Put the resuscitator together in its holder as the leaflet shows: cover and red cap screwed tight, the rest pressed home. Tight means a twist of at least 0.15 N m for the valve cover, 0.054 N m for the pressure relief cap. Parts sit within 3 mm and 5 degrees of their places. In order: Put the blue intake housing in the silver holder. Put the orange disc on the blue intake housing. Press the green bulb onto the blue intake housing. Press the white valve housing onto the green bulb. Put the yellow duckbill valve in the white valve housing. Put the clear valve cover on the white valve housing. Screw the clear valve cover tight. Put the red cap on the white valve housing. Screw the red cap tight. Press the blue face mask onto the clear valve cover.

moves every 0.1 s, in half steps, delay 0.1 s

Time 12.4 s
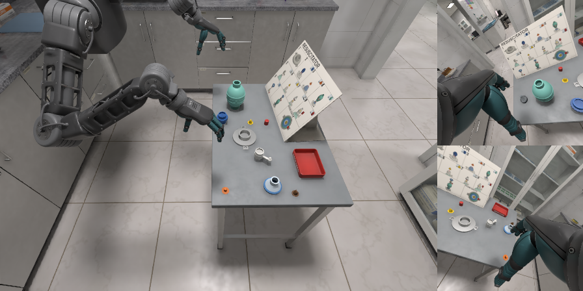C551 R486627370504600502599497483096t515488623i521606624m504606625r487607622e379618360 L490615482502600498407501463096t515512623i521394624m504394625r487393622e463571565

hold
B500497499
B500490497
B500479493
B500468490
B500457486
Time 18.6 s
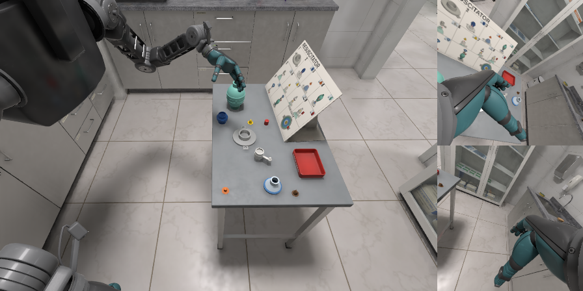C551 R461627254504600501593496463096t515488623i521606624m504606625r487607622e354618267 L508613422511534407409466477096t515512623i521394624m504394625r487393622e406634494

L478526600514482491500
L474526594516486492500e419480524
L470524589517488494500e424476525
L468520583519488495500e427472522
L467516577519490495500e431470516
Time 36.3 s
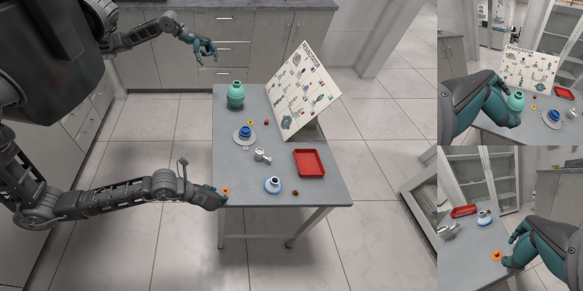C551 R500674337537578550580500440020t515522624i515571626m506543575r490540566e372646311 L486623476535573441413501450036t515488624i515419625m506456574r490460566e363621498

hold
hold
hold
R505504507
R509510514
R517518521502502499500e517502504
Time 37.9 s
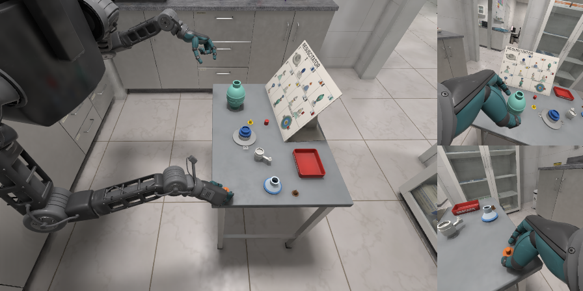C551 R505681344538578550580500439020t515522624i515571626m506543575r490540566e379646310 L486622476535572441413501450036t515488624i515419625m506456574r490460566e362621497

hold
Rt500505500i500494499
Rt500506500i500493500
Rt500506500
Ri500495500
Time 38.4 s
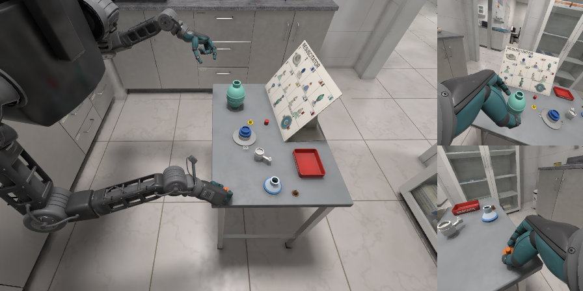C551 R505681344538578550580500439009t515529625i516563626m506543575r490540566e379646310 L486622476535572441413501450036t515488624i515419625m506456574r490460566e362621497

Rt500505500i501493500
Rt500506500i501494500
Rt500506500i501494500
Rt500504499i501496499m500500499r500500499
Rt500507497i501491496m500500497r500500497
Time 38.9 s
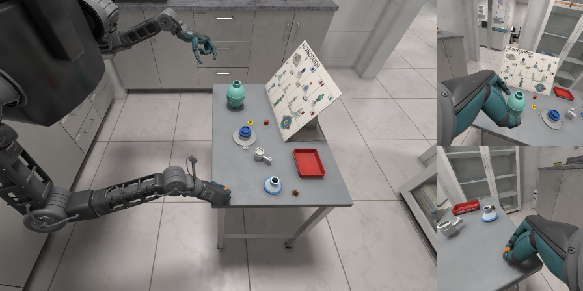C551 R505681344538578550580500439001t515534626i516557627m506543575r490540566e379646310 L486622476535572441413501450036t515488624i515419625m506456574r490460566e362621497

Rt500508497
Rt500510497i501490497m500500497r500500497
Rm500500497r500500497
Rt501510498m500500497
Rm500500497r500500497
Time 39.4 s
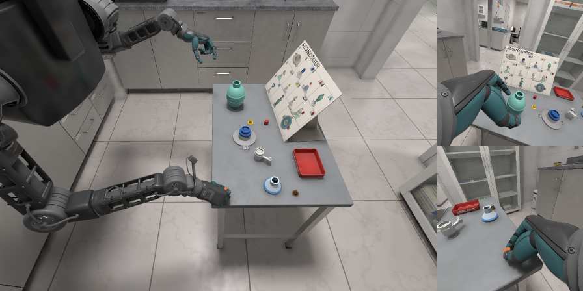C551 R505681344538578550580500439001t515534625i516556626m506544570r490540562e379646310 L486622476535572441413501450036t515488624i515419625m506456574r490460566e362621497

hold
R500500500t501507498i501492498m500500498
R500494500t500502499i500497499m500500501r500500501
R500484500t500499500i500501500
R500472500t500497500i500503500
R502464499t500495500i499505500
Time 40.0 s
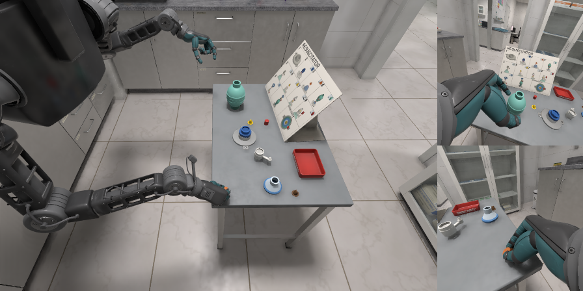C551 R505679344538578550580500439002t515533625i516557626m506544569r490540561e379646310 L486622476535572441413501450036t515488624i515419625m506456574r490460566e362621497

R502470499t500496499i499507499m500500502r500500503
R499478498i499505499r500500504
R489490489t500492499i499511499m500500502r500500504
R481496477t501493500i500509500m500500502
R478500470t500495500m500500502
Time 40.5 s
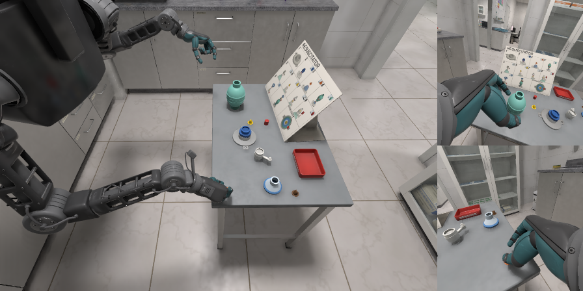C551 R504674342538578550580500439015t515525624i515567625m506544571r490540565e378645308 L486622476535572441413501450036t515488624i515419625m506456574r490460566e362621498

R480500471m500500502r500500501
R487500483m500500502
R495500493
hold
hold
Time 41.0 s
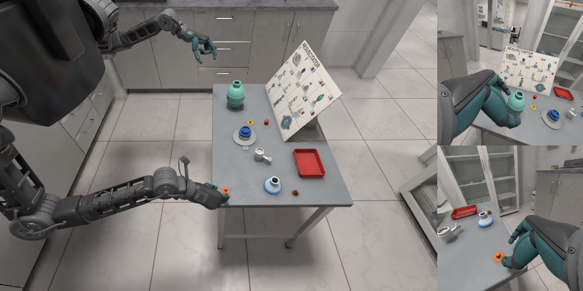C551 R501674338538578550580500439020t515522624i515572626m506544574r490540566e375645305 L486622476535572441413501450036t515488624i515419625m506456574r490460566e362621498

R504506505
R507514512500498500500
R512520519
R515526522
R517526521
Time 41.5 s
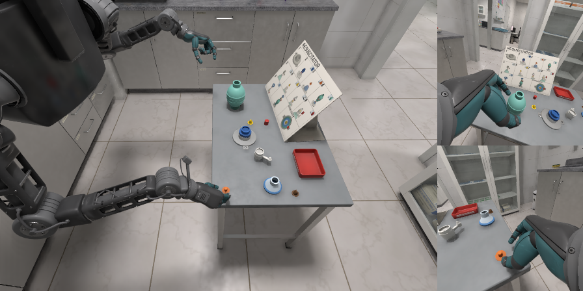C551 R502676340537578550580500440020t515522624i515572626m506544574r490540566e377645308 L486622476535572441413501450036t515488624i515419625m506456574r490460566e362621497

R514524520
R510518515
R505512509
hold
hold
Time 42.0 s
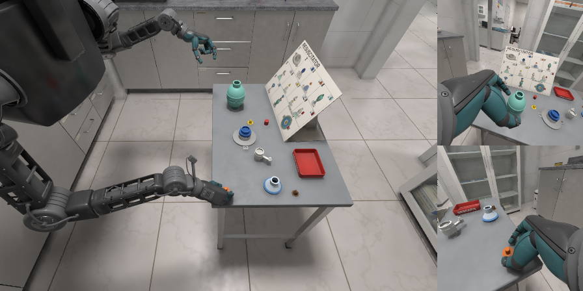C551 R505681344537578550580500440020t515522624i515572626m506544574r490540566e379646311 L486622476535572441413501450036t515488624i515419625m506456574r490460566e362621497

R500500500
hold
Rt500505500i500495500
hold
Ri500494500
Rt500504500i500494500
Ri500494500
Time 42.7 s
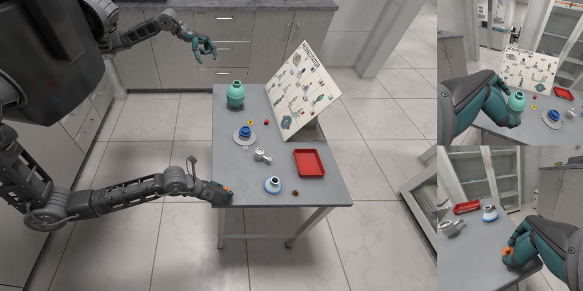C551 R505681344538578550580500440013t515527624i515566626m506544574r490540566e379646311 L486622476535572441413501450036t515488624i515419625m506456574r490460566e362621497

Rt500504500i500494500
Rt500504500i500494500
Rt500504500i501494500
Rt500504500i501494500
Rt500504500i501494500
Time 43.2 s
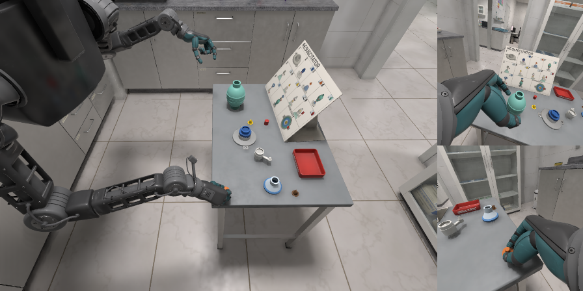C551 R505681344538578550580500440003t515532624i516557626m506544574r490540566e379646311 L486622476535572441413501450036t515488624i515419625m506456574r490460566e362621497

Rt500502499i500496498
Rt500506498i501492497m500500498r500500498
Rt501508498m500500497r500500497
Rt501509498i501492498m500500497
Rm500500497r500500497
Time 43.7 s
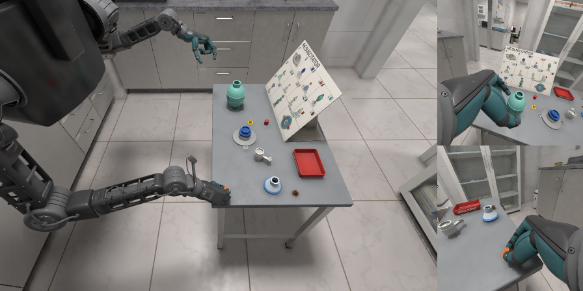C551 R505681344538578550580500440001t515533624i516555626m506544572r490540564e379646311 L486622476535572441413501450036t515488624i515419625m506456574r490460566e362621497

Rm500500497r500500497
Rm500500497
R501498502m500500497r500501497
R501490504
R504480509m500500497r500501498
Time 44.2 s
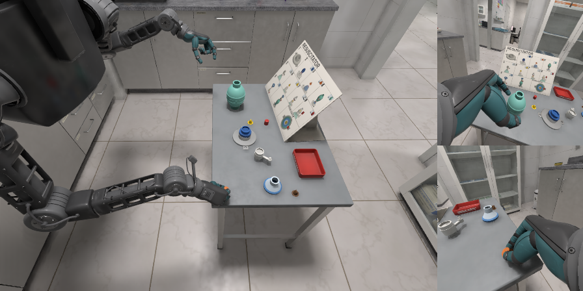C551 R505681344538578550580500440001t515533624i516555626m506544567r490541559e379646311 L486622476535572441413501450036t515488624i515419625m506456574r490460566e362621497

R508464521e515498501
R514448535500498500500m500501498r500501499e525498503
R521438554498496501500e544494498
R526434574500492500500e564490493
R532440590500490500500e577484494
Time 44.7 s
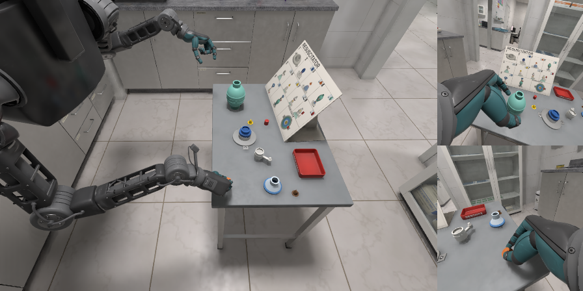C551 R508670353537578550581500442002t515533624i516555626m506545565r490542558e388645311 L486622476535572441413501450036t515488624i515419625m506456574r490460566e362621497

R534450600500488500500e587476497
R538462610500486500500e597468497
R540472611500484500500e601462502
R540484611500484500500e588466528
R538490612500484500500e571472556
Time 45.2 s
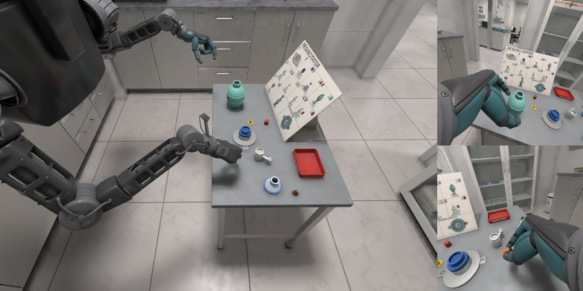C551 R517660377531578554587500450002t515533624i516555626m506545565r490542558e407639311 L486622476535572441413501450036t515488624i515419625m506456574r490460566e362621497

R537500612503486501500e556476575
R537506608503490501500e553474576
R533510592500492500500e552466557
R527512575499494498500e552460536
R517512549e540466521
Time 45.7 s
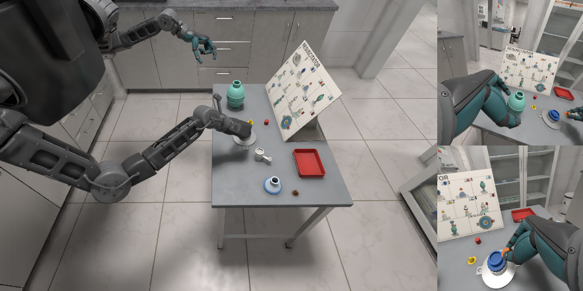C551 R527661406525578557592500460002t515533624i516555626m506545565r490542558e426629328 L486622476535572441413501450036t515488624i515419625m506456574r490460566e362621497

R510510531500498500500e525478514
R504504516e511490506
hold
hold
hold
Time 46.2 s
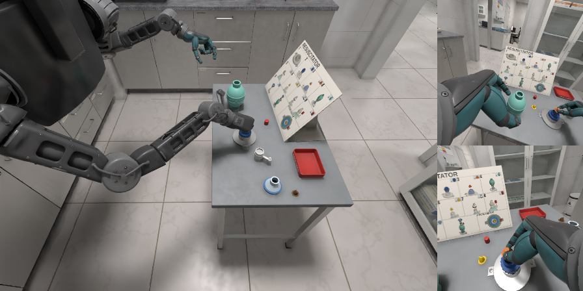C551 R529662412524578558592500461002t515533624i516555626m506545565r490542558e429626330 L486622476535572441413501450036t515488624i515419625m506456574r490460566e362621497

R501504497
R501510497499500503500e509492495
R503518497498502505500e515486494
R503522497498502507500e514486497
R501524497e510490498
R500520500e507492497
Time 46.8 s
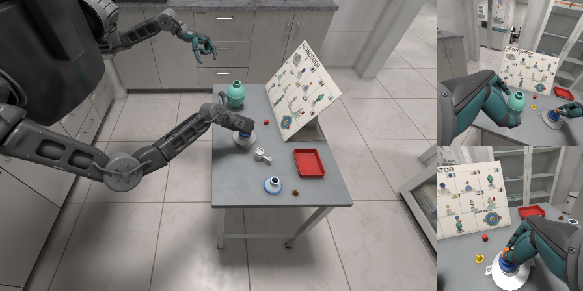C551 R530666411522579557592503460002t515533624i516555626m506545565r490542558e431624329 L486622476535572441413501450036t515488624i515419625m506456574r490460566e362621497

R501516497e509492495
R502510499e509494495
Re505496496
R498502501
hold
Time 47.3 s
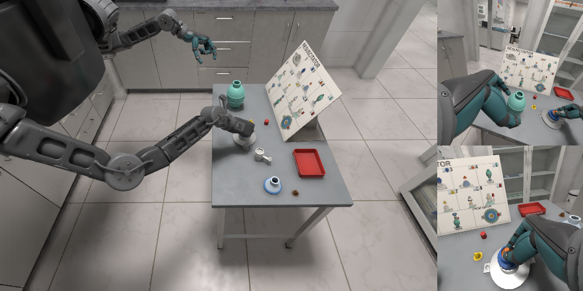C551 R530669411522579557592503460002t515533624i516555626m506545565r490542558e433623328 L486622476535572441413501450036t515488624i515419625m506456574r490460566e362621497

hold
Rt501506499i501494498
Rt500502499i500498499
Rt500499500i500501500
Rt500497500i500503500
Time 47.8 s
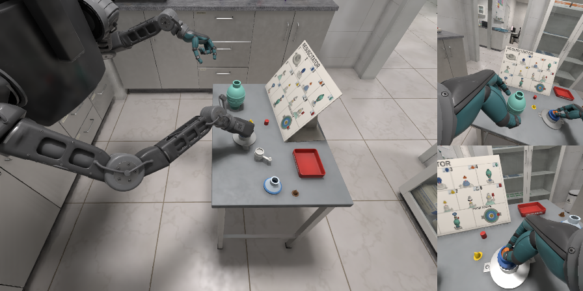C551 R530669411522579557592503460002t515532624i516555626m506545565r490542558e433623328 L486622476535572441413501450036t515488624i515419625m506456574r490460566e362621497

Rt500495500i499505500
R500502500t500492500i499512499m500500502r500499504
Rt499492500i498513499m500499507r500499505
Rt499491501i498513500r500499506
Rt499491501i498512501m500501504r500499504 L500500500
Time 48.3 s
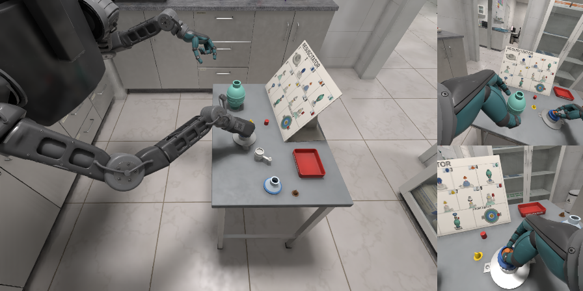C551 R530668411522579557592503460009t516529624i516562624m506544569r490541562e433623328 L486622476535572441413501450036t515488624i515419625m506456574r490460566e362621497

R498498501t499502500i500501500m500500504r500499503
R498492501t499508499i501492499m500499501r501500500e510488492
R496480495t500509499i502491499m500499497r500500497e517482476
R496466484m500500497e513484467
R492454473t500503499i500497500m500500497r500500497e506492459
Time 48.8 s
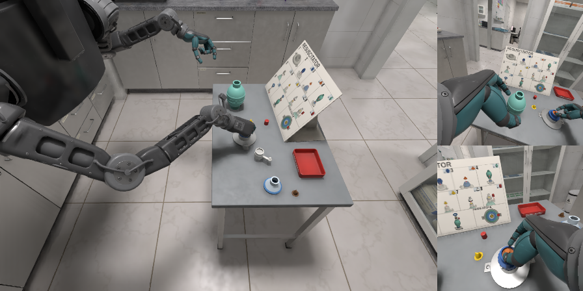C551 R529667411522579557592503460006t515532623i516563624m507543572r490540564e434621326 L486622476535572441413501450036t515488624i515419625m506456574r490460566e362621497

R489448470t499495501i499503501m500500504r500500504
R489458472t499499501i499502501r500500504
R493472481t499496501i499504501
R496486491t500498501i500501501r500500501
hold
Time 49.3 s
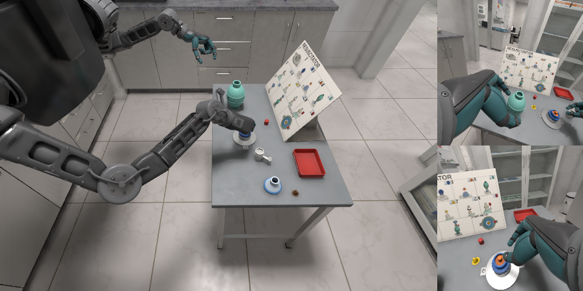C551 R527656404522579557592503460007t515532624i515565625m507543574r490540566e435620317 L486622476535572441413501450036t515488624i515419625m506456574r490460566e362621497

Ri500499500
Rt500499500
hold
Lt500502501i500496501m500500505r500500501
Lt500510501i502488501m499499521r500502513
Lt500518500i504482500m498478542r498489539
Lt500520498i505483499m498445544r497453553
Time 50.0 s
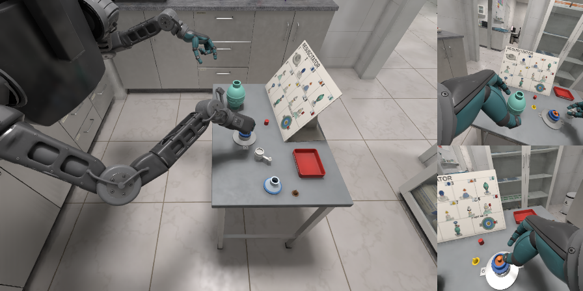C551 R527656404522579557592503460009t515529625i515564625m507544574r490540566e435620317 L486622476535572441413501450046t515494625i516410627m506457589r490462574e362621497

Lt500515498i504487498m499447528r496436540
Lm500461507r500452516
Lm500483499r501474500
Lm500492499r501489498
R499498498 L500502500
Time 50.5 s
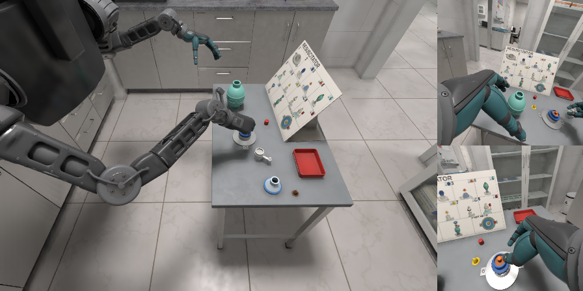C551 R527656404522579557592503460009t515529625i515564625m507544574r490540566e435620317 L486622476535572441413501450096t515512623i521394624m504396625r488397623e362621497

R498494490500498500500 L506512500498496501500
R495488476 L517526500496488500500
R488476453502496499500 L532550499492476495500
R481464432504494499500e482496425 L544574496490468491500
R473452414503492497500e476488404 L553596493489458489500
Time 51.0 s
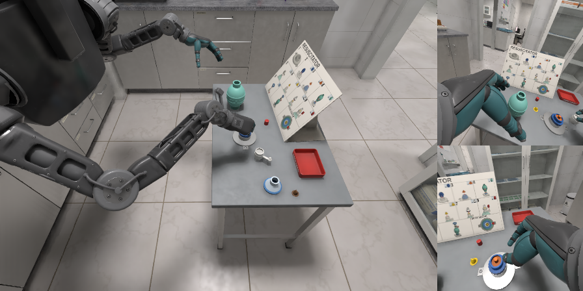C551 R525652398521579558593503462009t515529625i515564625m507544574r490540566e432619307 L491629476543569442420501441096t515512623i521394624m504394625r488393622e363627490

R471442402505492496500e469482396 L561606492489452489500e527572385
R471438396505492496500e461476393 L560602490489454489500e529556401
R471440396506492498500e458468396 L552588491491460488500e528538427
R470440398506490498500e453462400 L537566496495472491500e522524451
R469442396506490498500e446458405 L523542498498482494500e514514469
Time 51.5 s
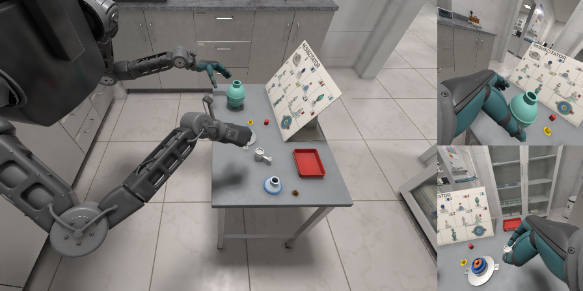C551 R517637373519576562595502468009t515529625i515564625m507544574r490540566e422613281 L506652475568559457446500416096t515512623i521394624m504394625r488393622e370640469

R468446394506490498500e439452408 L511520500499490496500e507506485
R468452394506490498500e435450414
R472462404506492498500e438452427
R477472417506494498500
R483482440504494499500
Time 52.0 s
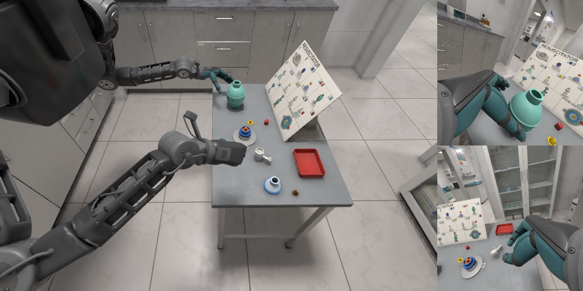C551 R509625347517572567597500476009t515529625i515564625m507544574r490540566e407601262 L508656475572557460451500413096t515512623i521394624m504394625r488393622e371641467

R489492461
R495496482
hold
hold
hold
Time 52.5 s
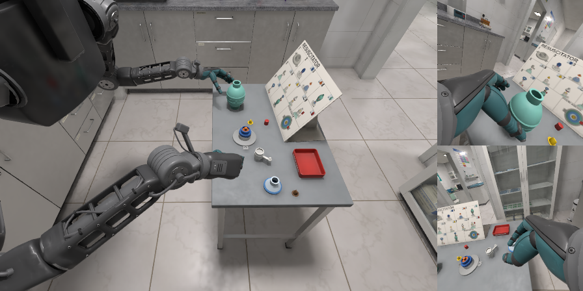C551 R507623340516572568597500478009t515529625i515564625m507544574r490540566e403599258 L508656475572557460451500413096t515512623i521394624m504394625r488393622e371641467

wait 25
L505504496e506500504
L512508493e510500509
L519514488e518502514
R500500500 L525518486e522504519
L527520486503500501500e526504522
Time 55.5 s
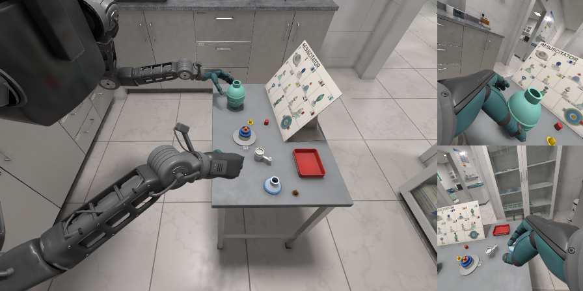C551 R507623340516572568597500478009t515529625i515564625m507544574r490540566e403599259 L511658473572557460451500413096t515512623i521394624m504394625r488393622e374641470

L527520487e528502522
L525520486e527500520
L523520487e524504508
L519518488e520506497
L517516489e517508489
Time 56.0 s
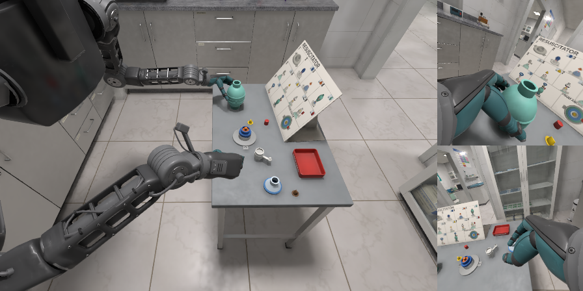C551 R507623340516572568597500478009t515529625i515564625m507544574r490540566e403599258 L517663470572557461451501413096t515512623i521394624m504394625r488393622e380642473

L512514493e512504491
L507508497e507502495
Le501500497
hold
hold
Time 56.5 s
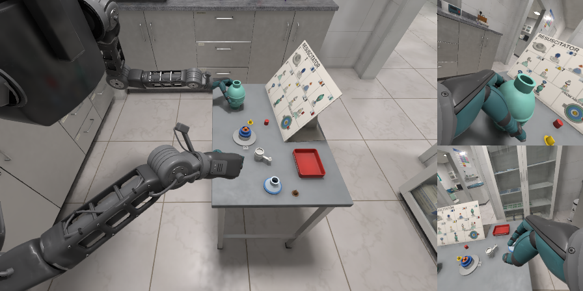C551 R507623340516572568597500478009t515529625i515564625m507544574r490540566e403599259 L520665469572557461451501413096t515512623i521394624m504394625r488393622e382643471

L500500500
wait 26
Lt500497501i500502501m500502501r500501500
Lt500490501i500509501m500506500r500505500
Lt500491501
Lt500493501i500505501m500505500r500504500
Lt500501500i500497500m500505500r500504500
Lm500505500r500504500
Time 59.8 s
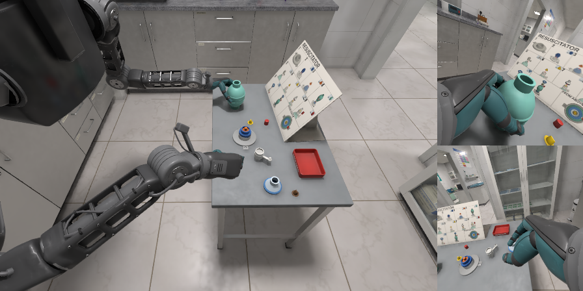C551 R507623340516572568597500478009t515529625i515564625m507544574r490540566e403599259 L520666469572557461451501413089t515504624i521401625m504400625r488398622e382643471

Lm500505500r500504500
Lt500497500i500502500m500501500r500506500
Lt500485502i500509502m500503500
Lt501474501i500514502m500507500
L501492497t501469500i500517502m500510500
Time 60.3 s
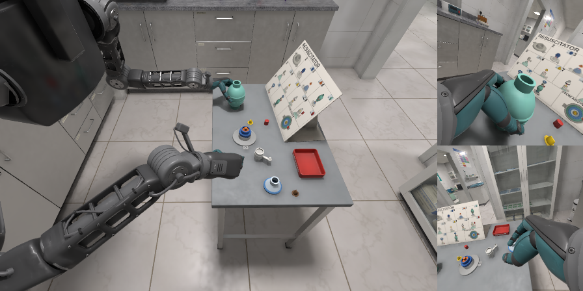C551 R507623340516572568597500478009t515529625i515564625m507544574r490540566e403599259 L520666469572557461451501413085t515502625i521401626m504403625r488406622e382643471

L502480493t501470500m500511500
L504460481t501470500i500517502m500513500r500502500
L506442466500504500500e513502506
L510428443500508500500e523504509
L515422421500512500500r500504500e536506504
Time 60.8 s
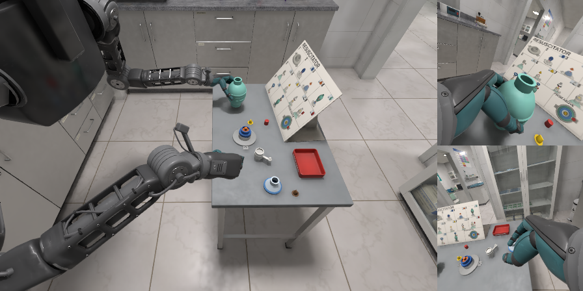C551 R507623340516572568597500478009t515529625i515564625m507544574r490540566e403599258 L520655462571558459449501414083t514502625i521403626m504404625r488407622e384643472

L520430400500518500500e545508494
L522444384500522500500e551508489
L524466377500524500500t502469500r500504500
L522482374500524500500
L521498381500520500500e550506481
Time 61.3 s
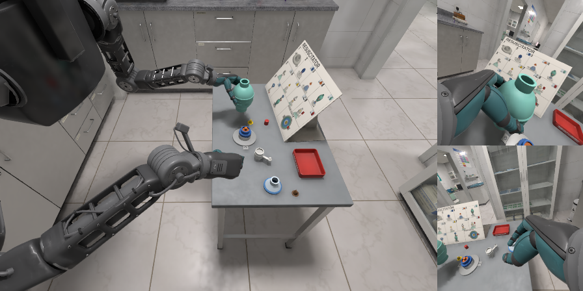C551 R507623340516572568597500478009t515529625i515564625m507544574r490540566e403599259 L525643433562558448435501424083t515502625i521403626m504404625r488408621e397646467

L518506397499516498500e549502494
L514512426500510500500e536500495
L509510451500506500500e520502486
L504508471
hold
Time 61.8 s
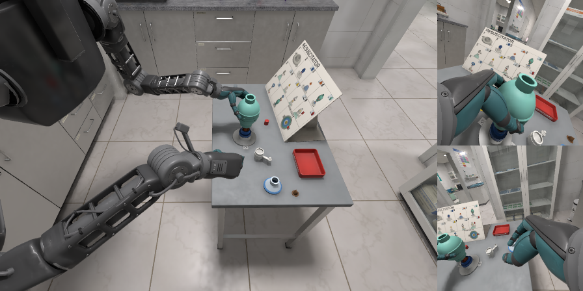C551 R507623340516572568597500478009t515529625i515564625m507544574r490540566e403599259 L528645415558558443429502430083t515502625i520404626m504404625r488408621e404646464

hold
hold
hold
hold
L500506500497500499500
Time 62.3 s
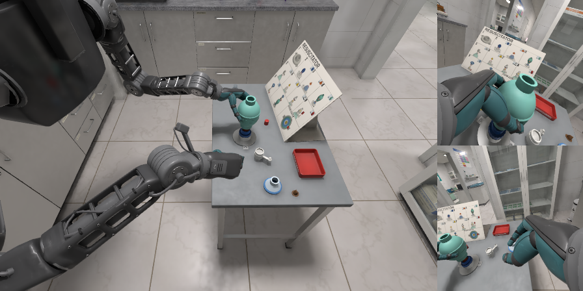C551 R507623340516572568597500478009t515529625i515564625m507544574r490540566e403599258 L528645415558558443429502430083t515502625i520404626m504404625r488408621e404646463

L499512503496500500500
L499520503496500500500
L499524503496500500500
L500526500e493498509
L498528501e498496516
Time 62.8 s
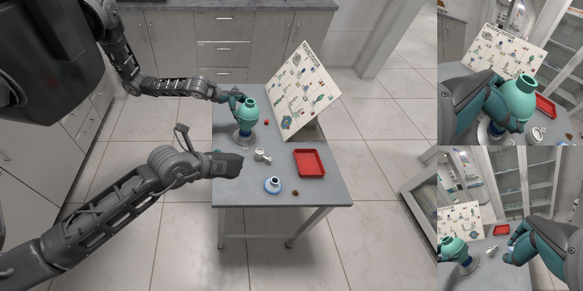C551 R507623340516572568597500478009t515529625i515564625m507544574r490540566e403599258 L528650415558555441429500430083t515502625i520404626m504404625r488408621e402646464

L500526500t501469499i501514501e496498512
L500528500
L500522500
L500518500
L500514500500500500500
